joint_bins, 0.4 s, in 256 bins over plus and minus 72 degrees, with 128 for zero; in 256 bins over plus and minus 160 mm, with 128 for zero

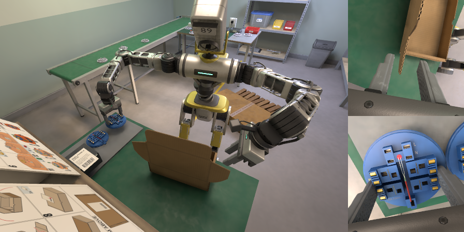R joints 84 93 -91 108 87 -83 -56, 338 -464 76, 0 -1 -100, 95 -31 1, 84. L joints 105 35 -88 60 121 -93 -60, 551 173 277, -3 -47 -88, -100 1 2, 35. Torso joints 408. Base. Camera 906 131 730, -70 -27 -66, -34 94 -3

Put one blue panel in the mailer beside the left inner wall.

137 105 136 132 133 112 183 172 128 128 128 128 128 128 128 81 128 128 128 128
